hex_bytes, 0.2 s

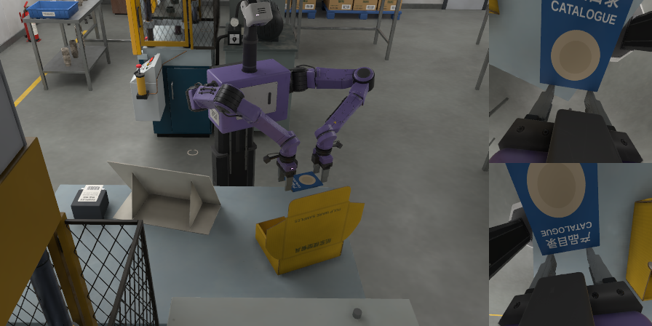R 190 1127 1496, -1 100 -1, 35 -1 -94, 60. L 354 1127 1559, 1 100 2, -35 -1 94, 60. Base. Camera 2047, 1 56 83, 100 -1 0

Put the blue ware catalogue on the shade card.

6BC97479980A7F37BB5CE9386BC7A180A7F97B95DA800800800
